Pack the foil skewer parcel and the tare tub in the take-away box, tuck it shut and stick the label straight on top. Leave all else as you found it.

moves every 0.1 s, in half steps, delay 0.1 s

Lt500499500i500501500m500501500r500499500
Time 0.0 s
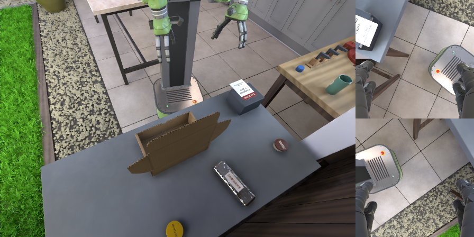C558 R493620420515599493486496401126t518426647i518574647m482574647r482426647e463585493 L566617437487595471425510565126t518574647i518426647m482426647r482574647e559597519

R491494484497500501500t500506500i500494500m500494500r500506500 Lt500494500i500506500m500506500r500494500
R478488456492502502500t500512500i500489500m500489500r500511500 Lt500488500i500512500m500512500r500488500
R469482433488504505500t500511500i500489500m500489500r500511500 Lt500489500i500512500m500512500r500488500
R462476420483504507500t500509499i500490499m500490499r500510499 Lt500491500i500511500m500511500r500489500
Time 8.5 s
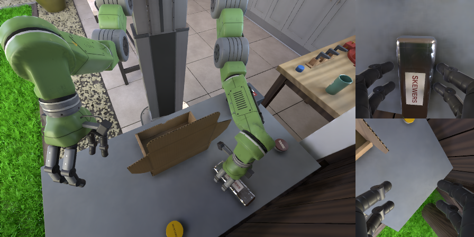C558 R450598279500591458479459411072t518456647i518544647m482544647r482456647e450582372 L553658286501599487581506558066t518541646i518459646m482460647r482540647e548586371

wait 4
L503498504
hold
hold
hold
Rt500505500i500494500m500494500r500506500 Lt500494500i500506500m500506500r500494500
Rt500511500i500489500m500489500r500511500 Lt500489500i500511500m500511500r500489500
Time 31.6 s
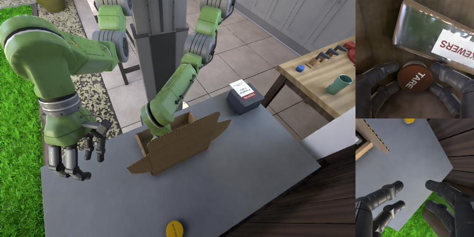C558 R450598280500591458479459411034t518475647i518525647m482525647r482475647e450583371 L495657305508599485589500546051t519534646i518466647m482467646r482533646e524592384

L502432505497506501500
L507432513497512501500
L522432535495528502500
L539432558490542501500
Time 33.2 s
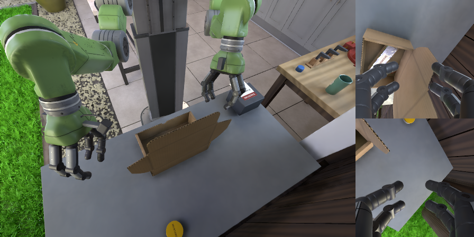C558 R450598280500591458479459411034t518475647i518525647m482525647r482475647e450583371 L540602333495588453570469435051t519534646i518466647m482466646r482533646e544591425

L595468472490544456500
L595470468493540455500
L593470467497534455500
L592468469498528458500
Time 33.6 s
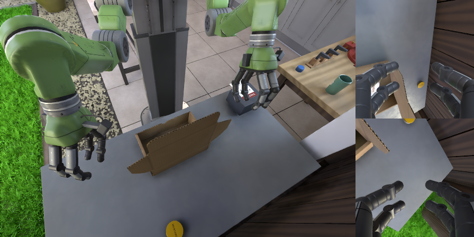C558 R450598280500591458479459411034t518475647i518525647m482525647r482475647e450583371 L561595326506585447533449421051t519534646i518466647m482466646r482533646e545588421

L582472474498520467500
L567476482500514475500
L539484492499508486500
L514494499498502495500
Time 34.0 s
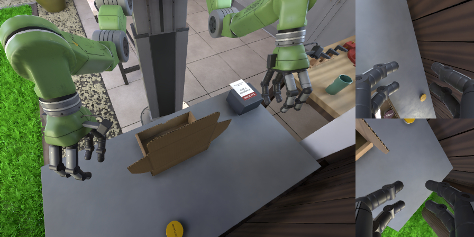C558 R450598280500591458479459411034t518475647i518525647m482525647r482475647e450583371 L578590321517582446509444418051t519534646i518466647m482466646r482533646e548584414

hold
hold
hold
hold
L499500502
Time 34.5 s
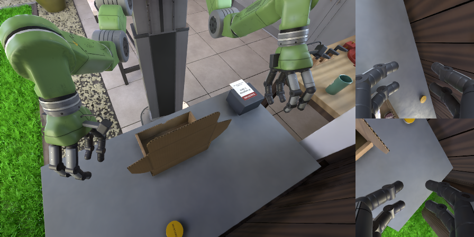C558 R450598280500591458479459411034t518475647i518525647m482525647r482475647e450583371 L578589320518582445508444418051t519534646i518466647m482466646r482533646e548584413

hold
L499500502
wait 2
B499499500
B494494500
B484484500
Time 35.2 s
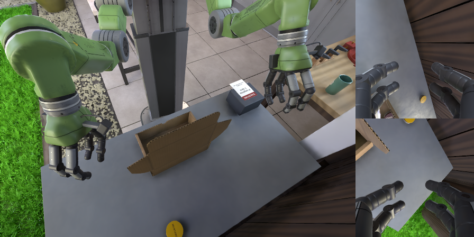C558 R450598280500591458479459411034t518475647i518525647m482525647r482475647e450583371 L578590320517582445508444418051t519534646i518466647m482466646r482533646e548585413

B474473501
B466465501
B462461500
B462461500
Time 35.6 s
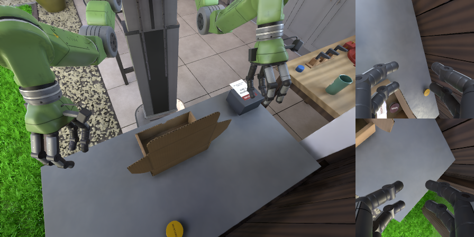C558 R435598288500591458479459411034t518475647i518525647m482525647r482475647e437583378 L563590328517582445508444418051t519534646i518466647m482466646r482533646e535584420

B466465501
B473473501
B484484500
hold
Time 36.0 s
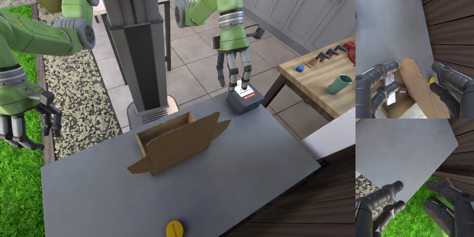C558 R416598297501591458479459411034t518475647i518525647m482525647r482475647e418583387 L544589338518582445508443418051t519534646i518466647m482466646r482533646e516585429

hold
hold
hold
hold
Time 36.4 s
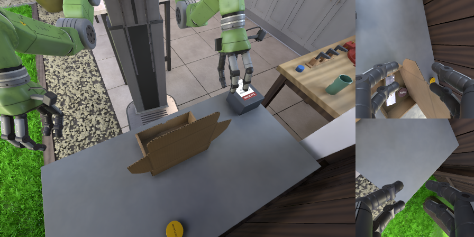C558 R418598296500591458479459411034t518475647i518525647m482525647r482475647e417583388 L546590337517582446509444418051t519534646i518466647m482466646r482533646e515585430

hold
hold
hold
hold
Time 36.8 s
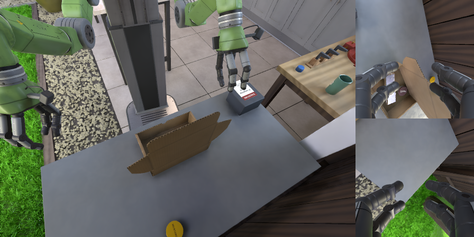C558 R416598297500591458479459411034t518475647i518525647m482525647r482475647e417583388 L544589338518582445508443418051t519534646i518466647m482466646r482533646e515585430

hold
R501500503 L501502503
R498512504e500514500 L498510504e500514500
R498528504e500530500 L498526504e501530498
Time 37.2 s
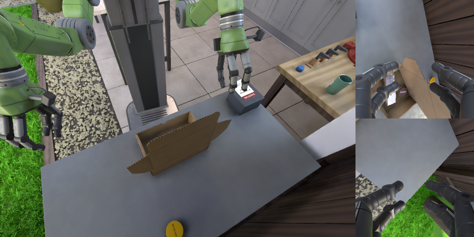C558 R417599296500591458479459411034t518475647i518525647m482525647r482475647e417583388 L545590337518582445508444418051t519534646i518466647m482466646r482533646e515585430

R498538504e501540498 L498538504e501540498
R499534502e499538497 L499536502e501538498
R500524500e499526497 L502524501e501526498
hold
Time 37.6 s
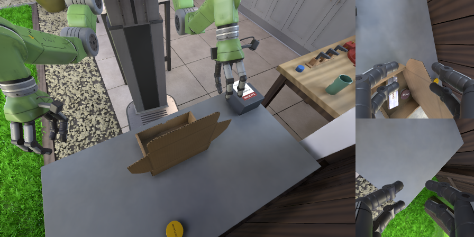C558 R417607296500591458479459411034t518475647i518525647m482525647r482475647e417591388 L545598337518582446508444418051t519534646i518466647m482466646r482533646e515592430

hold
R500498504
hold
L499500502
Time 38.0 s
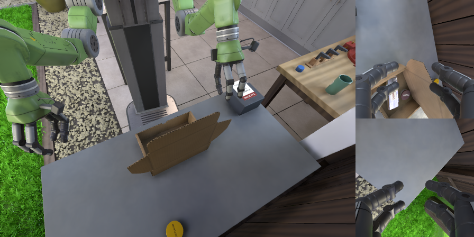C558 R417607297500591458479459411034t518475647i518525647m482525647r482475647e417592388 L545598337518582445508443418051t519534646i518466647m482466646r482533646e515593430

R505498498499492502500 L499502493503496504500t500496500i500505500m500504500r500496500
R518498496497476510500 L501508469510486510500t500495500
R529496493495460518500 L500512450520480522500i500505500m500504500
R535496490494448524500 L503514445529480534500t500495500i500505500m500504500r500496500
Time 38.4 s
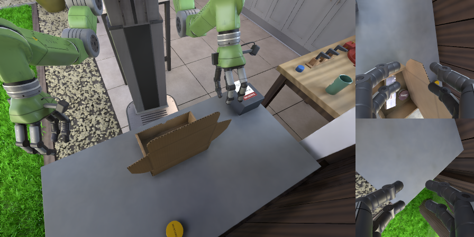C558 R419607296501590456492457410034t518475647i518525647m482525647r482475647e417592388 L545600333516586451517449416044t519530646i518470647m482469646r482530646e516592426

R536496488493442526500 L504512447536482543500i500504500m500504500r500496500
R537496491493440526500 L503508456537484545500m500504500r500496500
R536494492495440525500 L503506465533486543500t500497500i500505499m500504500r500497500
R535494494495442525500 L503504474528490536500t500499500i500501500m500500501r500500501
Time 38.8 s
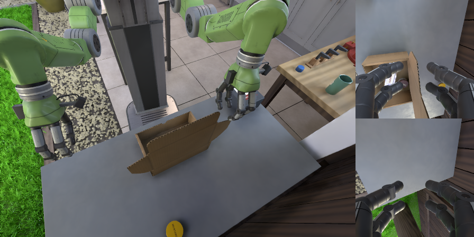C558 R427606293503588453539456419034t518475647i518525647m482525647r482475647e419591388 L545603322492597477540482410035t519526646i518474647m482474646r482526646e525578404

R533494493495442527500 L501502482520494527500t500498500i500503500m500502500r500498500
R534494491497442526500 L499500493t500501500i500499500m500501500r500499500
R534494491499440527500 Li500499500m500501500r500499500
R533494493499440527500 L498500504500500500500
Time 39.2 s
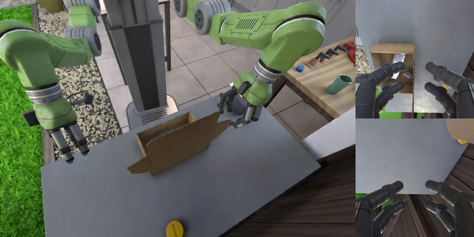C558 R435605290507588454578466447034t518475647i518525647m482525647r482475647e421589386 L545604319477597489545500411032t519525646i518476646m482475647r482525646e531569394

R533494493500440525500
R534494491501440523500
R534494491503440524500
R534494491503440524500
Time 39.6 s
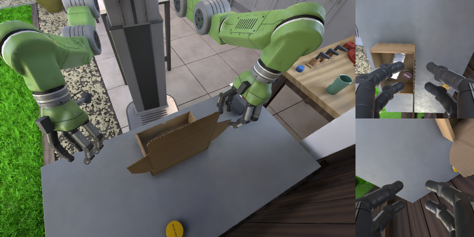C558 R443604288510590458598484488034t518475647i518525647m482525647r482475647e423586382 L545604319477597489545500411034t519525646i518475646m482475647r482525647e531569393

R534494491502440522500
R533494493503438520500
R531494494504438518500
R531496494505438516500
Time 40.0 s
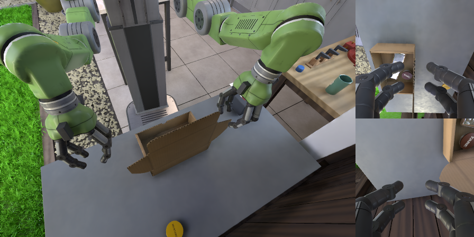C558 R451604286512593465594500533034t518475647i518525647m482525647r482475647e426580376 L545604319477597489545500411034t519525646i518475646m482475647r482525647e531569393

R531496494503438515500 L499498502
R529496493504436514500
R529496493505436512500
R528496495505436512500
